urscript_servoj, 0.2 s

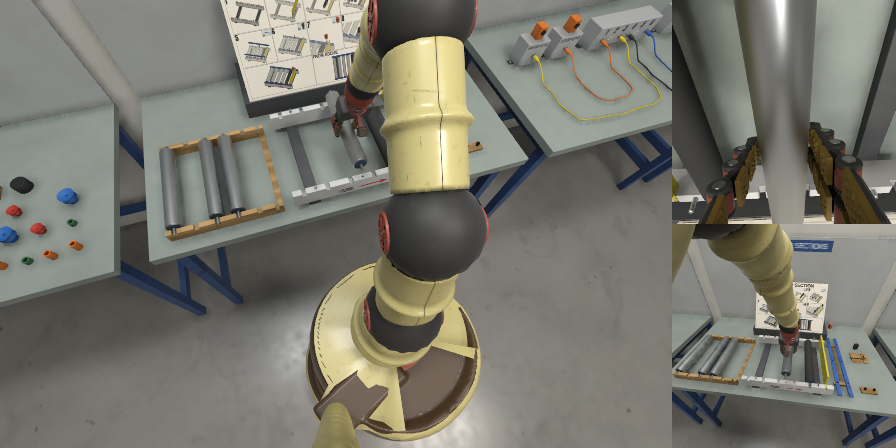R joints 34 13 36 95 22 14 -32, 573 -330 129, 37 -14 -92, 37 93 1, 47. Torso joints 281. Base. Camera 27 148 902, 34 -28 -90, -62 -78 0
servoj([0.5877, 0.2258, 0.6267, 1.6573, 0.3766, 0.2497, -0.5600])
rq_move(165)
set_torso([0.281])
set_base([0.000, 0.000, 0.0000])

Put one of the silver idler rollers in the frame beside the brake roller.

servoj([0.6514, 0.2358, 0.6610, 1.6124, 0.4349, 0.2580, -0.6741])
rq_move(184)
